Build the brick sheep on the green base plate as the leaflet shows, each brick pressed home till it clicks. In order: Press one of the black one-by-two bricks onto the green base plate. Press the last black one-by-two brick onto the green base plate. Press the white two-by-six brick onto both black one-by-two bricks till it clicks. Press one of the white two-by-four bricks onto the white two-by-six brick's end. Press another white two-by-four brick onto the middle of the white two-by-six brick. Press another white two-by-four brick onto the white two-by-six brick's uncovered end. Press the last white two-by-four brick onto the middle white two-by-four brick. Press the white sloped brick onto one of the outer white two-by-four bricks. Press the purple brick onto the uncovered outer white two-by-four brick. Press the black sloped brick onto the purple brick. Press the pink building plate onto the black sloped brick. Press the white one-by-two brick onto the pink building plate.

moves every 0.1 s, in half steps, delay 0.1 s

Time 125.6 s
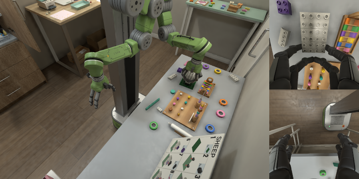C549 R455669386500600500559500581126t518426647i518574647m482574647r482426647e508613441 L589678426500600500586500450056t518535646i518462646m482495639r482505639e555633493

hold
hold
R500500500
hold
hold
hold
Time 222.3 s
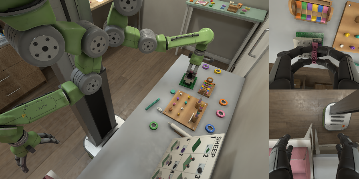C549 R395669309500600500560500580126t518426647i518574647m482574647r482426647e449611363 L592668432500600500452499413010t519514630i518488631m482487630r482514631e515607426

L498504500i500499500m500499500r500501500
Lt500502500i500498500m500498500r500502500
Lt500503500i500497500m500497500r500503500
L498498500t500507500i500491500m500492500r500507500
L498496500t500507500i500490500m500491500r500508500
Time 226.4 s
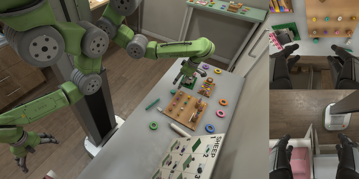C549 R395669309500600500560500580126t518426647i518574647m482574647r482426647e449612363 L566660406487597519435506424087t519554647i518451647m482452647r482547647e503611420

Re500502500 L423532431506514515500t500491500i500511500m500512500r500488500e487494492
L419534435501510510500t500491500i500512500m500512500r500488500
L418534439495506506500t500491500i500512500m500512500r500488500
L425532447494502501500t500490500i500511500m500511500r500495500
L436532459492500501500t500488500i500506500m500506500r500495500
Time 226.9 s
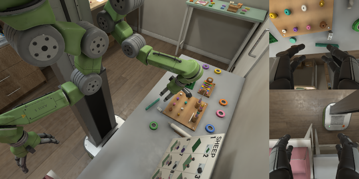C549 R395669309500600500560500580126t518426647i518574647m482574647r482426647e449612363 L545669387480594526425503434056t519540647i518468647m482469647r482529647e498609420

L453532473t500488500i500504500m500504500
L469526487496500500500t500499500i500504499m500504499r500496499
L487514494496500500500t500496498i500510497m500509497r500491497
Lt500498500i500501500m500501500r500499500
Lt500493499i500505499m500504499r500495499
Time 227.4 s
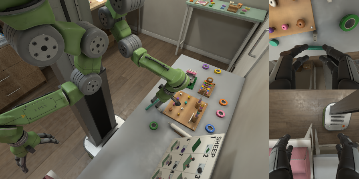C549 R395669309500600500560500580126t518426647i518574647m482574647r482426647e449612363 L534676381481596523425501434032t519528646i518480645m482480645r482520645e494612423

L498500500t500491498i500509497m500509497r500491497
Lt500501501i500497501m500497501r500503501
Lt500502501m500493502r500507502
L500500502i500492502
hold
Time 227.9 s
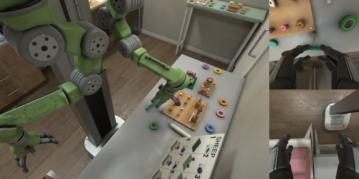C549 R395669309500600500560500580126t518426647i518574647m482574647r482426647e449612363 L534676381481596522425500434030t519524646i518479646m482478646r482522646e494612423

Lm500499500
Li500501500m500501500r500499500
L500510500t500499500i500503500m500503500r500497500
L498524498500502500500t500495499i500508498m500508498r500492498
L498536498t500499500i500502500m500502500r500498500
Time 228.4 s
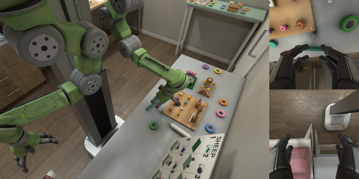C549 R395669309500600500560500580126t518426647i518574647m482574647r482426647e449612363 L534678381480596522425500434029t519524646i518478646m482478647r482522646e494613423

L500544500t500495499i500507498m500508498r500493498
L500538500t500501501i500496501m500497501r500503501
L498528500i500496501
L498516500
L500506500
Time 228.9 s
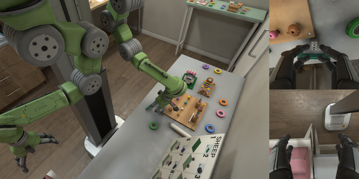C549 R395669309500600500560500580126t518426647i518574647m482574647r482426647e449612363 L534688380480595523424500434027t519522647i518479646m482479647r482521646e494617422

L500500500
Lr500501500
Lt500499500i500501500m500501500r500499500
Lt500494500i500505500m500505500r500495500
L500502502
L500502502500502500500t500494500i500505500m500505500r500495500
L498502500t500494500i500505500m500505500r500495500
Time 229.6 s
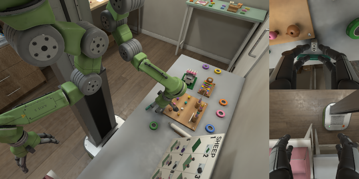C549 R395669309500600500560500580126t518426647i518574647m482574647r482426647e449612363 L534688380481596522424500435019t519517647i518482647m482483647r482517647e494618422

L498502500t500495500i500505500m500505500r500495500
Lt500494500i500502500m500505500r500495500
L500502502t500500499i500500499m500505500r500495500
Lm500505500r500495500
Lm500505500r500495500
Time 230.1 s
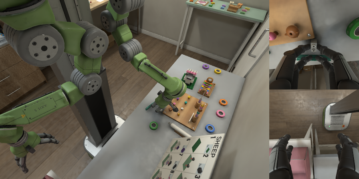C549 R395669309500600500560500580126t518426647i518574647m482574647r482426647e449612363 L534689380481596523424500435014t519513647i518484647m482490647r482510647e494618422

Lm500505500r500495500
Lt500492497i500510496m500510495r500490495
L498498500t500480490i500528486m500526483r500474483
L498488500t500470482i500541473m500539469r500461469
L500476500t500469480i500543470m500540467r500460467
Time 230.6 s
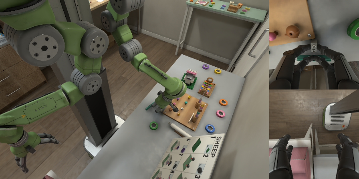C549 R395669309500600500560500580126t518426647i518574647m482574647r482426647e449612363 L534689380481596523424500435010t519512646i518485645m482495646r482505645e494618422

L500462500t500470481i500542471r500461468
L500452502m500539468
L500460502r500461469
hold
hold
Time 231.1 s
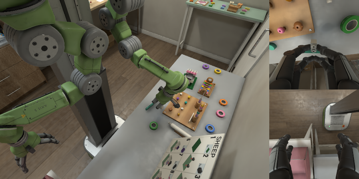C549 R395669309500600500560500580126t518426647i518574647m482574647r482426647e449612363 L534679380481596522424500435009t519511645i518486645m482495645r482505645e494613423

L500500500
hold
L508490505502498500500
L521478514502498502500
L539472528502496502500
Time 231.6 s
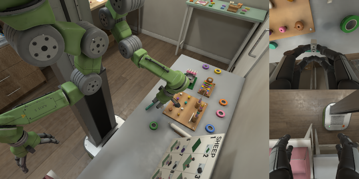C549 R395669309500600500560500580126t518426647i518574647m482574647r482426647e449612363 L535678381481595523424500435009t519511645i518486645m482495645r482505645e494612422

L555472544506494503500
L566472558506492503500
L571472564506492503500
L569474568504490500500e531498493
L569474570500488498500e530504497
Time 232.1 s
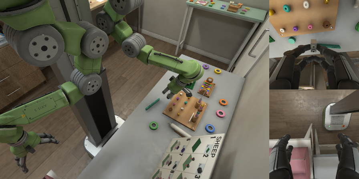C549 R395669309500600500560500580126t518426647i518574647m482574647r482426647e449612363 L552670395476594525429500429009t519511645i518486645m482495645r482505645e502608419

Re500502500 L569474572500488496500e534502500
L569472572500488496500e540494502
L567474572500486498500e544490505
L566474574498486498500
L567474572498488496500
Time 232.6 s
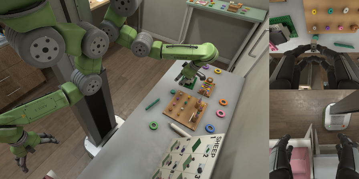C549 R395669309500600500560500580126t518426647i518574647m482574647r482426647e449612363 L571663414474594520439500421009t519511645i518486645m482495645r482505645e514607420

L565474570500488496500e555480514
L559478565500488496500e553476516
L550486556498490496500e546480517
L532498540498492498500e531490513
L513510524500496498500e513502508
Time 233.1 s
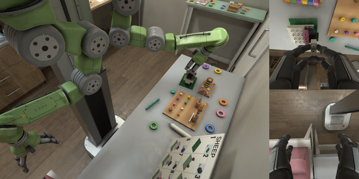C549 R395669309500600500560500580126t518426647i518574647m482574647r482426647e449612363 L586658430474595516448500415009t519511645i518486645m482495645r482505645e525602423

L503510510e502506502
Le498504500
L498498500
L498500500
hold
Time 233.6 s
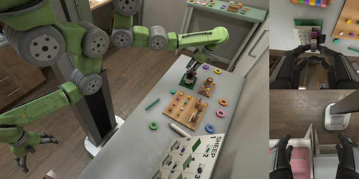C549 R395669309500600500560500580126t518426647i518574647m482574647r482426647e449612363 L588660434474595515449500414009t519511645i518486645m482495645r482505645e527602424

hold
hold
L498500500502500498500
Re500502500 L498502500e496496498
L498502500502500498500e498494498
Re500502500 L498502500e500494500
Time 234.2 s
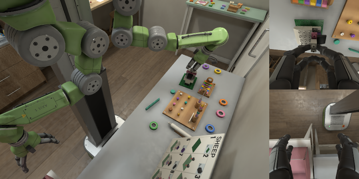C549 R395669309500600500560500580126t518426647i518574647m482574647r482426647e449612363 L588660434475595516449501414009t519511645i518486645m482495645r482505645e527602424

hold
L498500500
L496502500
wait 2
L498502500
hold
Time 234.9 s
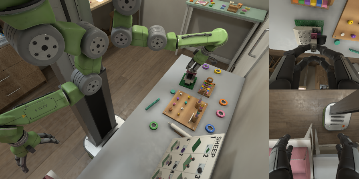C549 R395669309500600500560500580126t518426647i518574647m482574647r482426647e449612363 L588661434475595517449502414009t519510645i518486645m482495645r482505645e527601424

hold
hold
L498498500
L498494500
L496494502
hold
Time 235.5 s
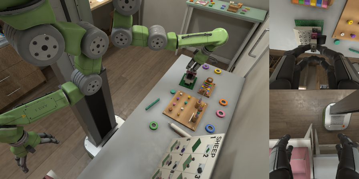C549 R395669309500600500560500580126t518426647i518574647m482574647r482426647e449612363 L588660434475595517449502414009t519510645i518486645m482495645r482505645e527601424

L496498500t500471483i500543470
L498500500
L498502500
L498502500
L498502500
hold
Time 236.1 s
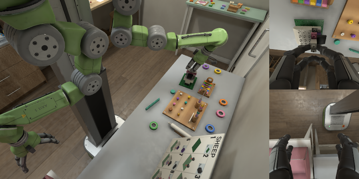C549 R395669309500600500560500580126t518426647i518574647m482574647r482426647e449612363 L588661434475595517449502414009t519511645i518486645m482495645r482505645e527601424

hold
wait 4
L498504502
L498508502
L498510500
L498512500
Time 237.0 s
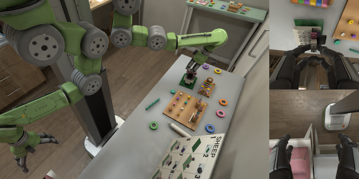C549 R395669309500600500560500580126t518426647i518574647m482574647r482426647e449612363 L588662434475595517449502414009t519511645i518486645m482495645r482505645e527602424

L498514500498498498500
L498516500
L498516500
hold
L498510500
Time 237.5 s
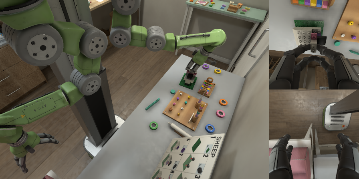C549 R394670309500600500560500580126t518426647i518574647m482574647r482426647e449612363 L588662434477596516450502414008t518510645i518486645m482495645r482505645e526603424

L498504500502500504500
L498500502
L498496502502500504500
L498492500
L498488500
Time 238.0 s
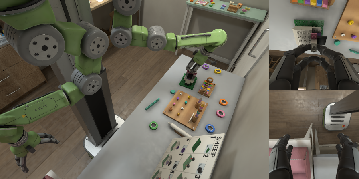C549 R395669309500600500560500580126t518426647i518574647m482574647r482426647e449612363 L588662434475595517450502414009t519511645i518486645m482495645r482505645e526602424

hold
hold
hold
hold
hold
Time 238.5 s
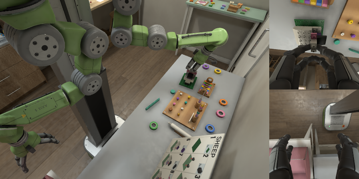C549 R395669309500600500560500580126t518426647i518574647m482574647r482426647e449612363 L588661434475595517450502414009t519511645i518486645m482495645r482505645e527601424

L498502500t500477487i500534479m500532478r500469478
L498504500t500492496i500513495m500512494r500488494
L498504500t500501500i500500501m500499500r500500501
Lt500501500i500499500r500501500
Lt500501500i500498500m500499500r500501500
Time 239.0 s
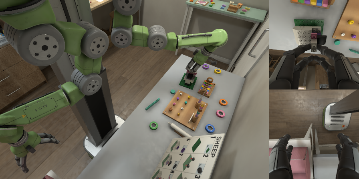C549 R395669309500600500560500580126t518426647i518574647m482574647r482426647e449612363 L588661434475595517450502414013t519513646i518484646m482493646r482506646e527601424

L496498500t500501499i500498499m500499499r500502499
Lt500505500i500495500m500494500r500507500
L498496500t500512501i500488501m500484501r500516501
L498492500t500517501i500483501m500479501r500521501
L498488500t500514501i500486501m500481501r500519501
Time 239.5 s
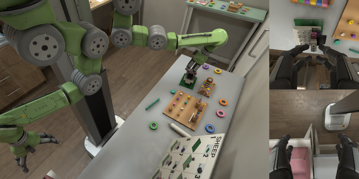C549 R395669309500600500560500580126t518426647i518574647m482574647r482426647e449612363 L588661434475595517450502414030t519522646i518476646m482483646r482517646e527601424

L500474498498500498500i500492500m500488500
L504458496495500493500i500499500r500506500
L502452498490500485500m500497500e477494506
Re500502500 L494456503486500478500e461514508
Re500498500 L489462505485500476500e457522509
